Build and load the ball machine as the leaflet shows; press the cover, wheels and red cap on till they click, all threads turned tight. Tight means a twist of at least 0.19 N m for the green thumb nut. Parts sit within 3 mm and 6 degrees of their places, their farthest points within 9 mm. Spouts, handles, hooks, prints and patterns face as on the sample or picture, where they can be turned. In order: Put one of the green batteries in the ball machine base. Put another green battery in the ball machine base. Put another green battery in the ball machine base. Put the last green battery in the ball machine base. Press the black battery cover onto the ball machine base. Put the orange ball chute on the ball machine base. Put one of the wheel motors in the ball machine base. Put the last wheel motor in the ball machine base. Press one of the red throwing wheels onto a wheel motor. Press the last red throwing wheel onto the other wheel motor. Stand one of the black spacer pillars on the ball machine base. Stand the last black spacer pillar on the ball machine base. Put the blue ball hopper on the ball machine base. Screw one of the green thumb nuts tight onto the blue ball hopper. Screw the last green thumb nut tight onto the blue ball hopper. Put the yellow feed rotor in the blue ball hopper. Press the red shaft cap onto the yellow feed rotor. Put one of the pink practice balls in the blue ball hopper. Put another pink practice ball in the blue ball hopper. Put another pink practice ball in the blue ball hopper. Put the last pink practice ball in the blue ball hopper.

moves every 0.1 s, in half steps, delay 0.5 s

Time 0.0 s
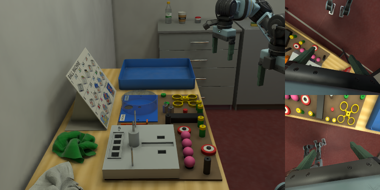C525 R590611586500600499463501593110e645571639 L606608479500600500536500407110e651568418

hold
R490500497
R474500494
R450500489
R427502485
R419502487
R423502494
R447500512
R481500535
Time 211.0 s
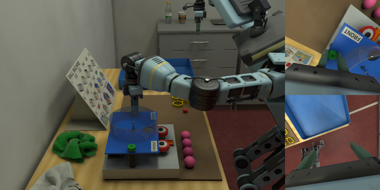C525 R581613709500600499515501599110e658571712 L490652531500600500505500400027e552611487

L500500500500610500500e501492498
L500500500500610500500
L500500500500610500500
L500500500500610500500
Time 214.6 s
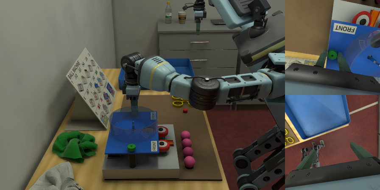C525 R581613709500600499515501599110e658571712 L490651531500600500511500401035e552610487

L500500500500388500500e500500500
L500500500500388500500
L500500500500396500500
L500502500500436500500
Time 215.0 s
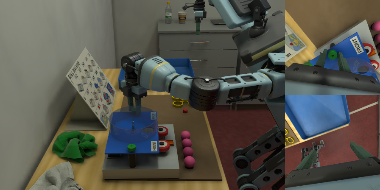C525 R581612709500600499515501599110e658571712 L490651531499600500581501441035e552611487

L500500500500476500500
hold
L500500500500502500486
hold
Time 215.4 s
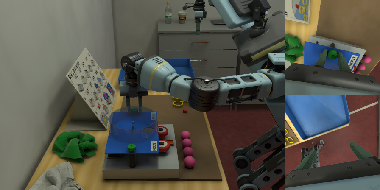C525 R581613709500600499515501599110e658571712 L490651531500600500598500520035e551612487

hold
hold
hold
L500500500500500500492
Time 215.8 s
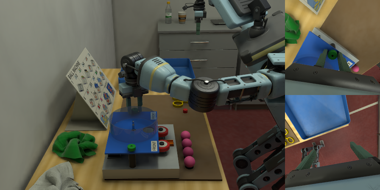C525 R581613709500600499515501599110e658571712 L490652531500600500592500539034e551612487

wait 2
L500500500500546500500e501494498
L500500500500592500500
L500500500500608500500
L500500500500610500500
L500500500500610500500e501494498
L500500500500610500500
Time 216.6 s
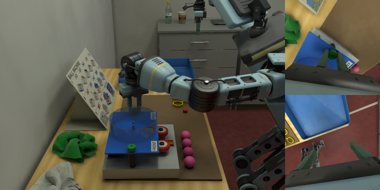C525 R581613709500600499515501599110e658571712 L490652531500600500594500534027e551611487

L500500500500610500500
L500500500500610500500
L500500500500612500500e501494498
L500500500500612500500
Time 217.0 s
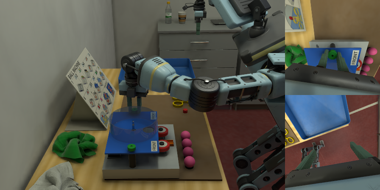C525 R581613709500600499515501599110e658571712 L490652531500600500590500455027e552611487

L500500500500610500500
L500500500500610500500
L500500500500612500500e500494500
L500500500500610500500
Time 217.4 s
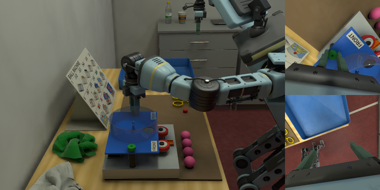C525 R581613709500600499515501599110e658571712 L490652531500600500528500404027e552610486

L500500500500610500500
L500498500500610500500
L500498500500612500500e500494500
L500498500500612500500
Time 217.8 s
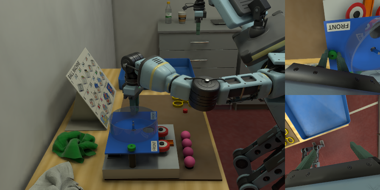C525 R581613709500600499515501599110e658571712 L490652531500600500448500415027e552610486

L500498500500610500500
L500498500500610500500
L500498500500610500500e500494500
L500498500500610500500
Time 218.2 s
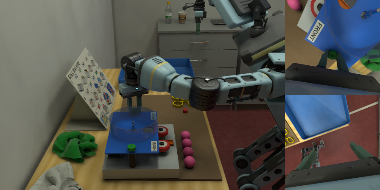C525 R581613709500600499515501599110e658571712 L490652531500600500402500480027e552610486

L500498500500612500500
L500498500500612500500e504496497
L500498500500610500500
L500498500500602500510
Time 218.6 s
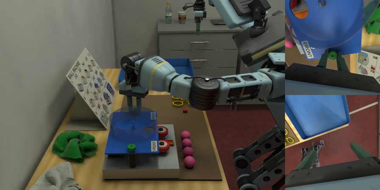C525 R581613709500600499515501599110e658571712 L490652531500600500419500559027e552609486

L500498500500568500508
L500498500500522500500
L500500500500460500500
L500502500500412500500e501494498
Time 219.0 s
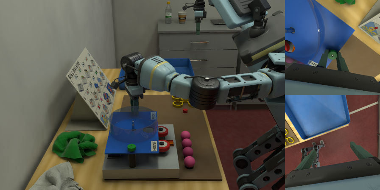C525 R581612709500600499515501599110e658571712 L490652531500600500489500599027e552609486

L500502500500394500500
L500500500500390500500
L500498500500388500500
L500500500500388500500
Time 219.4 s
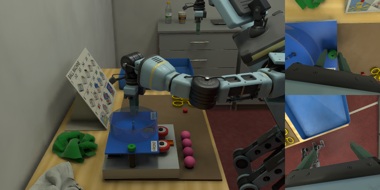C525 R581613709500600499515501599110e658571712 L490651531500600500524500597035e552609487

L500500500500390500500e500498500
L500502500500390500500
L500500500500388500500
L500502500500388500500
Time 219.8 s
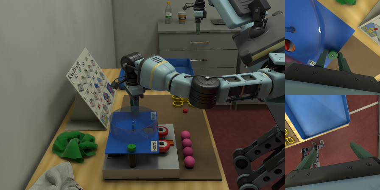C525 R581613709500600499515501599110e658571712 L490652531500600500448500586035e552609486

L500498500500390500500e500498500
L500500500500390500500
L500500500500388500500
L500502500500388500500e500498500
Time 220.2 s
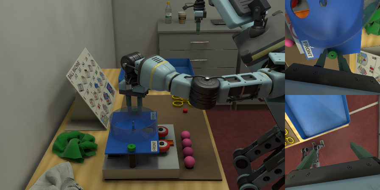C525 R581613709500600499515501599110e658571712 L490652531500600500402500519035e552610486

L500500500500390500500
L500498500500390500500
L500500500500388500500
L500500500500388500500e500500500
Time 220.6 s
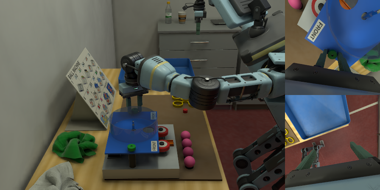C525 R581613709500600499515501599110e658571712 L490652531500600500420500440035e552610486

L500500500500390500500
L500500500500390500500
L500500500502388501500e502502496
L500502500502388501500
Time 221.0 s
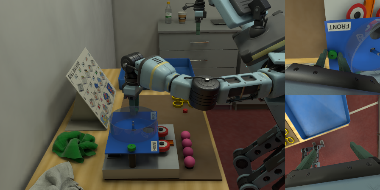C525 R581613709500600499515501599110e658571712 L490652531500600500490500400035e552610487

L500500500500390500500
L502500501500390500500e496500503
L500500500500388500500
L500498500500396500500
